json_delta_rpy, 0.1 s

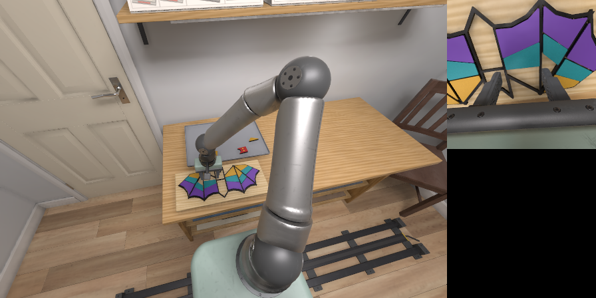R 410 100 51, 0 0 -100, 10 99 0, 61. Base. Head -14 50. Camera 7 132 727, 62 -15 -77, -23 -97 0

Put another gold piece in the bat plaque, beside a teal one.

{"arm": {"position": {"x": 19.1, "y": -5.1, "z": 1.6}, "rotation": {"roll": -0.2, "pitch": 0.0, "yaw": -0.7}}}
